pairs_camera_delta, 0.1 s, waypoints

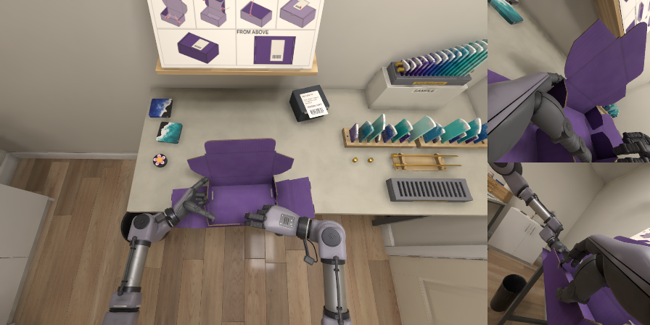R 41 195 713, -57 15 81, -78 -41 -47, 52, tips 15 14 124, 24 80 125, 5 80 125, -11 40 66, -27 38 59. L -100 123 761, 100 2 3, 0 84 -54, 96, tips 16 21 120, 29 -131 109, 5 -139 114, -11 -40 66, -27 -37 59. Base. Head 0 69. Camera 1661, 0 -36 -93

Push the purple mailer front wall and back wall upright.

R: position x=+0 y=+1 z=-1 rotation rx=-0.1 ry=+0.3 rz=-0.4 grip=+1 thumb thumb_x=+0 thumb_y=-1 thumb_z=+0 index index_x=+0 index_y=+0 index_z=+0 middle middle_x=+0 middle_y=+0 middle_z=+0 ring ring_x=+0 ring_y=+0 ring_z=-1 little little_x=+0 little_y=+0 little_z=+1 | L: position x=-1 y=+7 z=+7 rotation rx=+0.3 ry=+2.2 rz=+0.5 thumb thumb_x=-5 thumb_y=-3 thumb_z=+1 index index_x=-1 index_y=+2 index_z=+2 middle middle_x=+0 middle_y=+0 middle_z=+0 ring ring_x=+0 ring_y=+0 ring_z=+0 little little_x=+0 little_y=+0 little_z=+0 | base forward=+0 left=+0 turn_left=+0.1 | head pan=+0.3 tilt=-0.1
